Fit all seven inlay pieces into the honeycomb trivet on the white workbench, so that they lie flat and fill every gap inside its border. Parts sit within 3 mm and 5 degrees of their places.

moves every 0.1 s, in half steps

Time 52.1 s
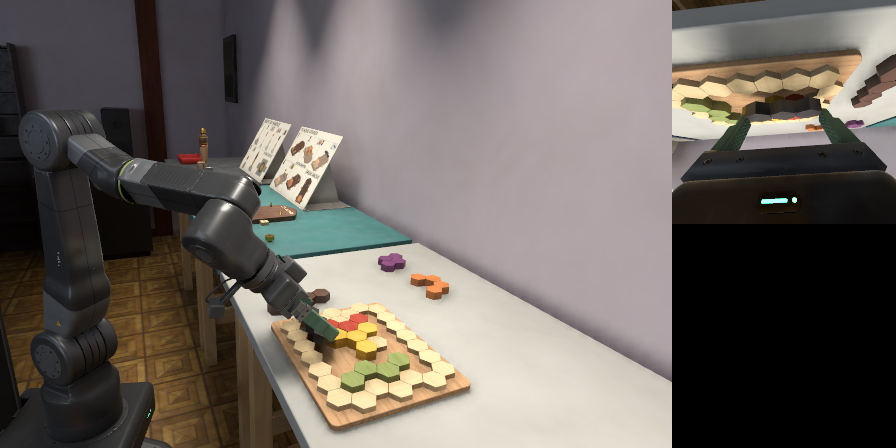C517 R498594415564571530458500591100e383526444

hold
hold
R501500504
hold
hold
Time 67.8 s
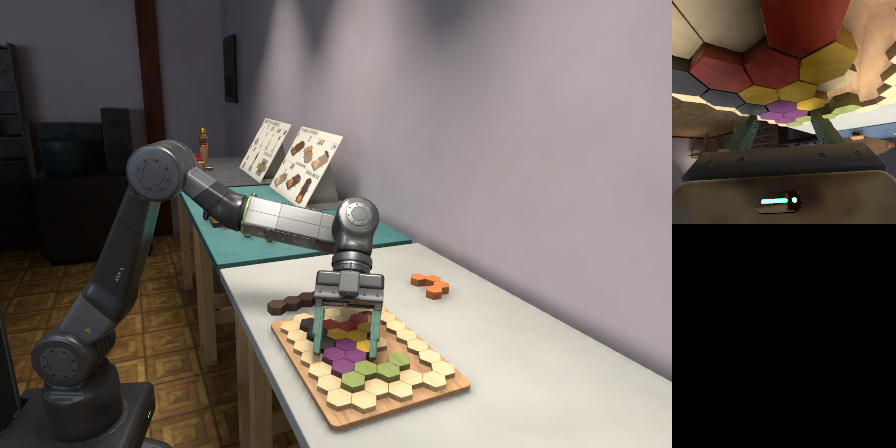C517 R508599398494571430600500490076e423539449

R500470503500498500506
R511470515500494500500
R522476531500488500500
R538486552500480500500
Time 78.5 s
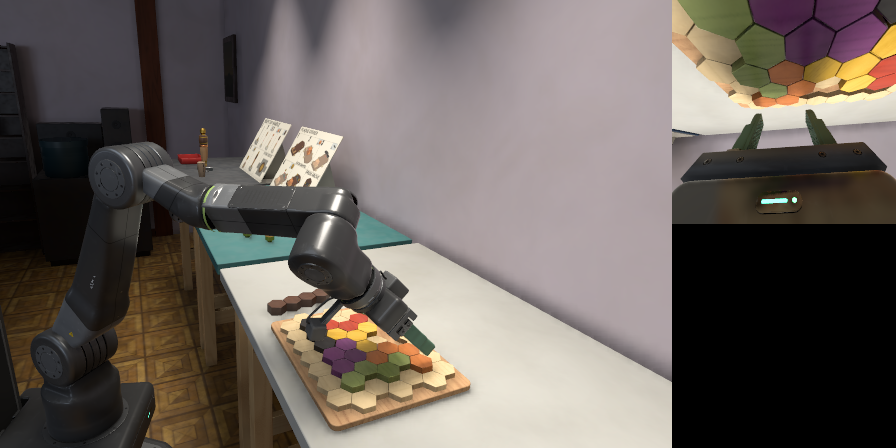C517 R535593405563571532456500590051e417537431

R447490564499478501500
R438494575499474501500
R431498579500472503500
R429498580498470504500
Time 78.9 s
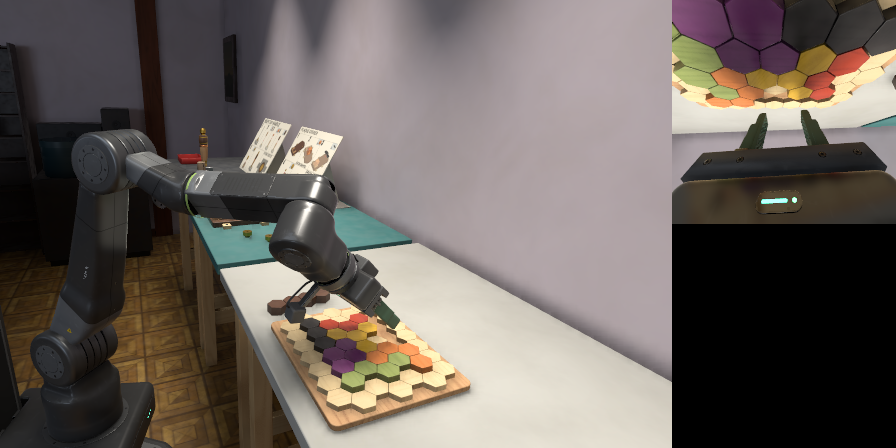C517 R522592420556572542440500580048e407532436

R431498581497470503500
R431498581497470503500
R429500580497472503500
R429502580499472501500
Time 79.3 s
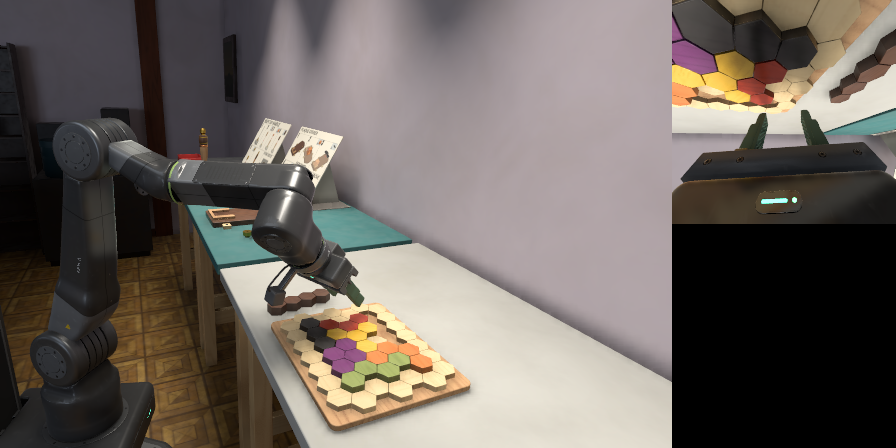C517 R508592437544574551424500565048e397529442

R429504577500470503500
R435508572498472504500
R444514564497476503500
R458514549499482501500
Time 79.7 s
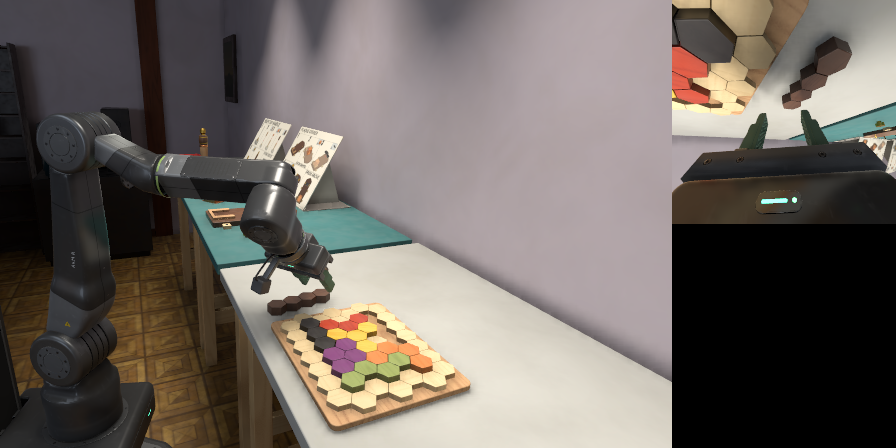C517 R494594452532575557413500549048e388527446

R470512532500488500500
R484506515500494500500
R494502505
hold
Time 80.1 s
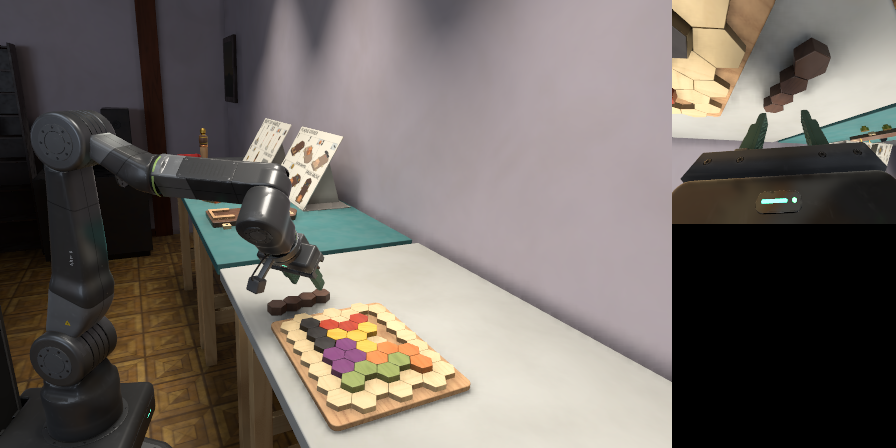C517 R490596457529575559410500544048e386526447

hold
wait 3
R499500499
hold
R500500500
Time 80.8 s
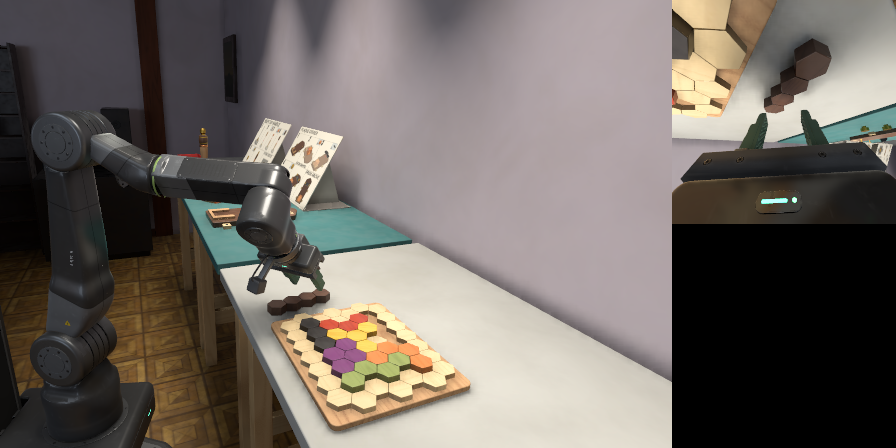C517 R490596457529575559410500544048e386526447

hold
hold
R499508501
R497518500
R497524500
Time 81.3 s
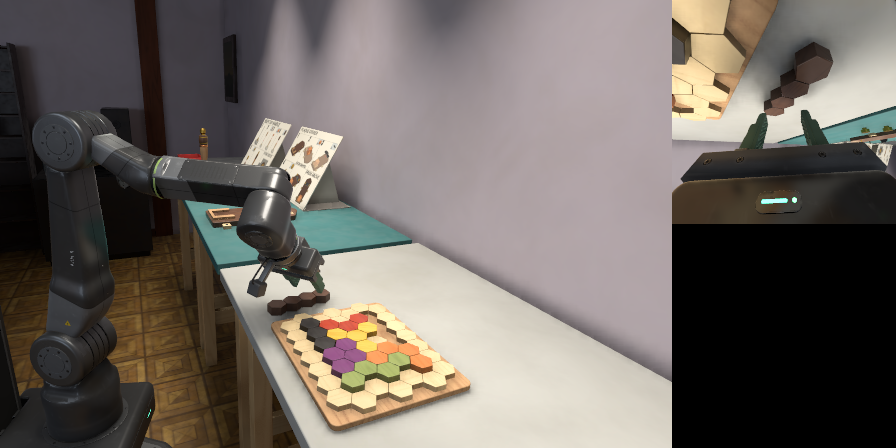C517 R490598457529575559410500544048e387526447

R500522500
R500518500500498500500
R500512500
hold
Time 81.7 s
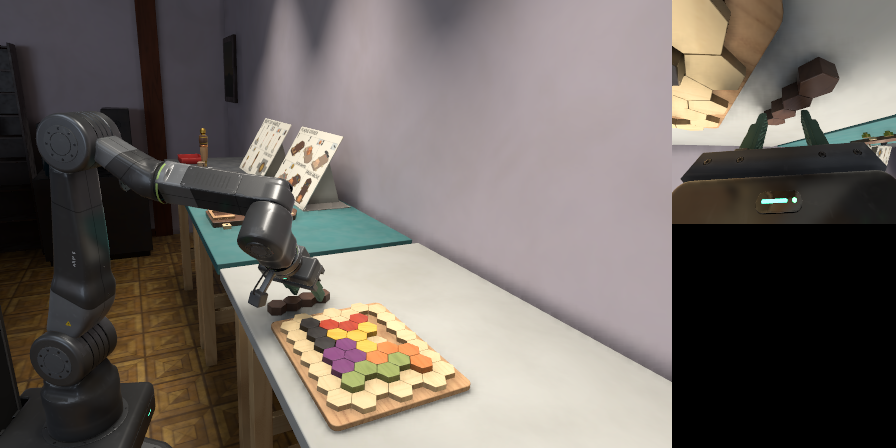C517 R490603457528575559410500543048e389527446

hold
R499500501500500500460
R499500501500500500460
R497500500500500500460
hold
R500498500500500500460
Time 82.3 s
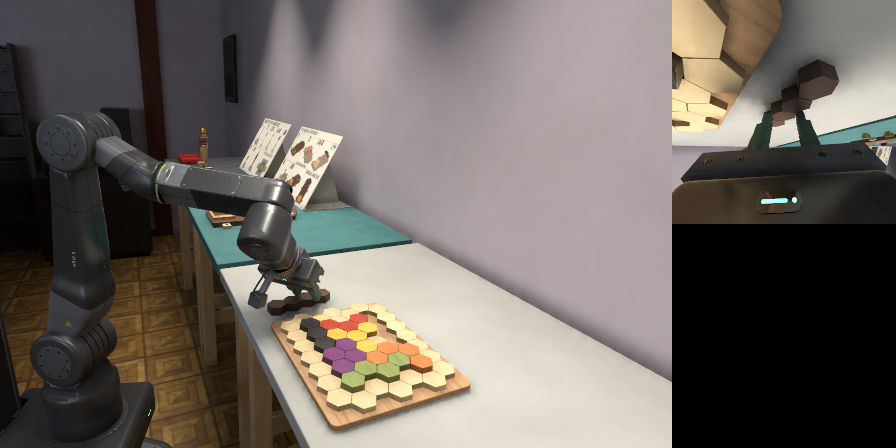C517 R490603456528575559410500543032e389527446

R500498500499500499490
R499496501499500499490
R499484501500500500490
R500472500500502500500
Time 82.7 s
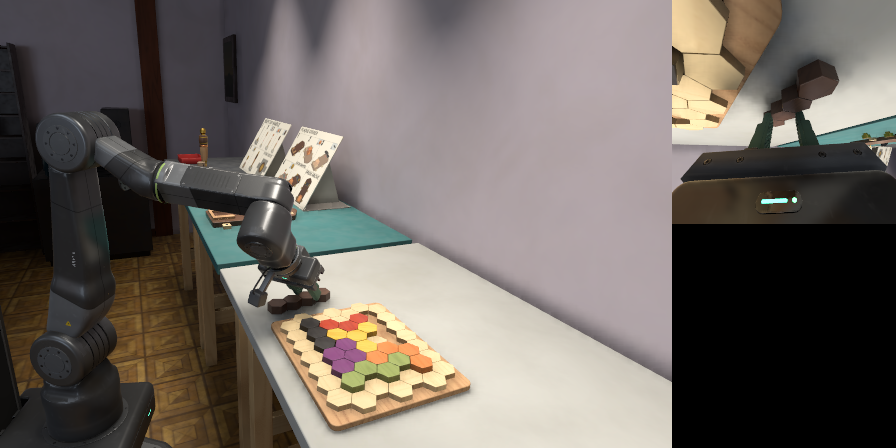C517 R490602457529575559410500543032e388526446

R504462496500506500500
R509458492500512500500
R516464485501522499500
R525474480501530499500
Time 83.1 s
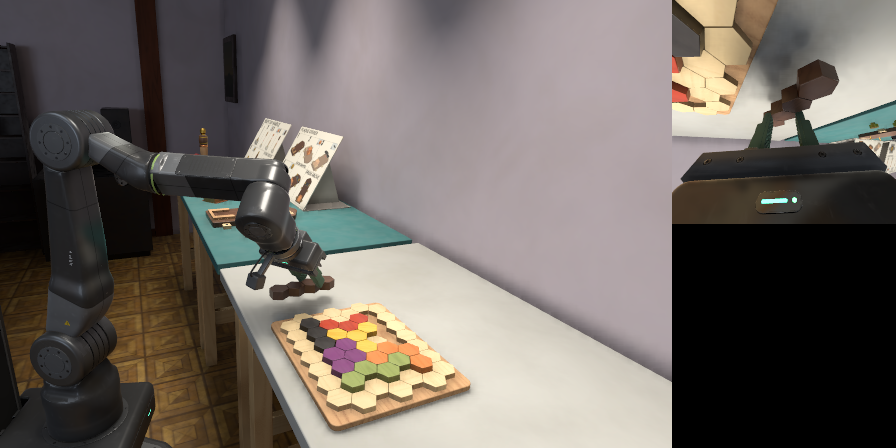C517 R492594455534575556414500552032e385526447

R530486476500534500500
R530494476500536500500
R528498475500536500500
R530500473500538500500
